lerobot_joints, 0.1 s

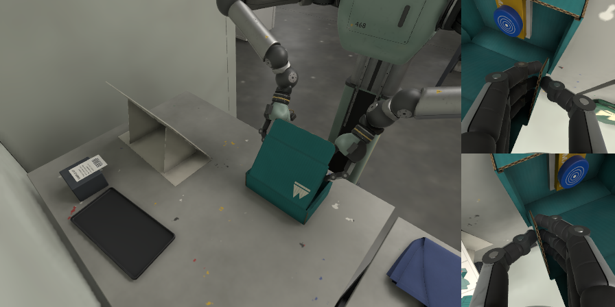R joints 87 44 -116 124 -37 -49 69, 528 -110 947, 61 21 -76, 5 95 30, 0, tips 0 -9 144, 23 4 146, 0 6 147, -23 10 146. L joints 84 45 -112 125 -38 -49 68, 523 104 949, 61 -22 -76, -6 94 -33, 0, tips 0 11 144, 23 -4 145, 0 -5 146, -23 -7 146. Torso joints 815. Base. Camera 1100 263 1583, -50 -49 -71, -68 73 -3
{"right_j1.pos": 86.9, "right_j2.pos": 43.7, "right_j3.pos": -115.6, "right_j4.pos": 124.2, "right_j5.pos": -37.1, "right_j6.pos": -48.8, "right_j7.pos": 69.2, "right_grip.pos": 0, "right_thumb_x.pos": 0.0, "right_thumb_y.pos": -9.2, "right_thumb_z.pos": 143.8, "right_index_x.pos": 23.0, "right_index_y.pos": 4.3, "right_index_z.pos": 146.3, "right_middle_x.pos": 0.0, "right_middle_y.pos": 6.3, "right_middle_z.pos": 147.0, "right_ring_x.pos": -23.0, "right_ring_y.pos": 9.7, "right_ring_z.pos": 146.3, "left_j1.pos": 83.6, "left_j2.pos": 44.9, "left_j3.pos": -111.8, "left_j4.pos": 124.9, "left_j5.pos": -38.0, "left_j6.pos": -49.5, "left_j7.pos": 68.4, "left_grip.pos": 0, "left_thumb_x.pos": 0.0, "left_thumb_y.pos": 11.2, "left_thumb_z.pos": 144.0, "left_index_x.pos": 23.0, "left_index_y.pos": -3.9, "left_index_z.pos": 145.5, "left_middle_x.pos": 0.0, "left_middle_y.pos": -5.2, "left_middle_z.pos": 146.2, "left_ring_x.pos": -23.0, "left_ring_y.pos": -7.3, "left_ring_z.pos": 146.2, "t1.pos": 814.9, "forward.pos": 0.0, "left.pos": 0.0, "turn_left.pos": 0.0}

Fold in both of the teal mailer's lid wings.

{"right_j1.pos": 80.3, "right_j2.pos": 46.6, "right_j3.pos": -120.4, "right_j4.pos": 125.1, "right_j5.pos": -13.0, "right_j6.pos": -56.9, "right_j7.pos": 50.0, "right_grip.pos": 0, "right_thumb_x.pos": 0.0, "right_thumb_y.pos": -0.2, "right_thumb_z.pos": 140.8, "right_index_x.pos": 23.0, "right_index_y.pos": 1.1, "right_index_z.pos": 144.9, "right_middle_x.pos": 0.0, "right_middle_y.pos": -1.4, "right_middle_z.pos": 144.0, "right_ring_x.pos": -23.0, "right_ring_y.pos": 1.7, "right_ring_z.pos": 144.3, "left_j1.pos": 77.6, "left_j2.pos": 48.1, "left_j3.pos": -117.2, "left_j4.pos": 126.1, "left_j5.pos": -12.4, "left_j6.pos": -57.2, "left_j7.pos": 48.8, "left_grip.pos": 0, "left_thumb_x.pos": 0.0, "left_thumb_y.pos": 2.5, "left_thumb_z.pos": 140.1, "left_index_x.pos": 23.0, "left_index_y.pos": -2.9, "left_index_z.pos": 145.5, "left_middle_x.pos": 0.0, "left_middle_y.pos": 0.0, "left_middle_z.pos": 144.1, "left_ring_x.pos": -23.0, "left_ring_y.pos": -0.2, "left_ring_z.pos": 143.3, "t1.pos": 814.7, "forward.pos": 0.0, "left.pos": -0.2, "turn_left.pos": 0.0}
